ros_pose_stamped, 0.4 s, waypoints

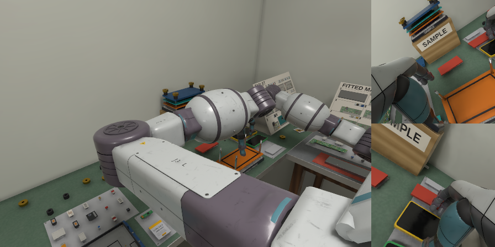R 771 -541 897, -1 0 -100, 100 -4 -1, 65, tips 21 15 153, 34 101 155, 9 100 155. L 628 -230 994, 2 0 -100, -100 -2 -2, 118, tips 22 11 153, 34 -127 155, 9 -127 155. Base. Camera 151 390 1466, 69 -58 -44, -65 -76 -3
right_pose: {position: {x: 0.7712, y: -0.5415, z: 0.8968}, orientation: {x: -0.722, y: -0.692, z: 0.003, w: 0.003}}
right_gripper: {position: 0.0647}
right_thumb: {thumb_x: 0.0207, thumb_y: 0.0154, thumb_z: 0.1534}
right_index: {index_x: 0.0339, index_y: 0.1007, index_z: 0.1547}
right_middle: {middle_x: 0.0091, middle_y: 0.1004, middle_z: 0.1548}
left_pose: {position: {x: 0.6277, y: -0.2298, z: 0.9942}, orientation: {x: -0.713, y: 0.701, z: -0.006, w: 0.007}}
left_gripper: {position: 0.1178}
left_thumb: {thumb_x: 0.0216, thumb_y: 0.0114, thumb_z: 0.1526}
left_index: {index_x: 0.0341, index_y: -0.1265, index_z: 0.1548}
left_middle: {middle_x: 0.0088, middle_y: -0.1271, middle_z: 0.1547}
base: {forward: 0.0000, left: 0.0000, turn_left: 0.000}

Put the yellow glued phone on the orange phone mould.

right_pose: {position: {x: 0.7717, y: -0.5422, z: 0.8866}, orientation: {x: -0.725, y: -0.688, z: 0.003, w: 0.003}}
right_gripper: {position: 0.0652}
right_thumb: {thumb_x: 0.0209, thumb_y: 0.0151, thumb_z: 0.1534}
right_index: {index_x: 0.0338, index_y: 0.1002, index_z: 0.1547}
right_middle: {middle_x: 0.0091, middle_y: 0.1006, middle_z: 0.1548}
left_pose: {position: {x: 0.6150, y: -0.1371, z: 0.9588}, orientation: {x: -0.713, y: 0.701, z: -0.003, w: 0.004}}
left_gripper: {position: 0.1179}
left_thumb: {thumb_x: 0.0217, thumb_y: 0.0110, thumb_z: 0.1531}
left_index: {index_x: 0.0340, index_y: -0.1266, index_z: 0.1548}
left_middle: {middle_x: 0.0088, middle_y: -0.1267, middle_z: 0.1547}
base: {forward: 0.0000, left: -0.0001, turn_left: 0.000}
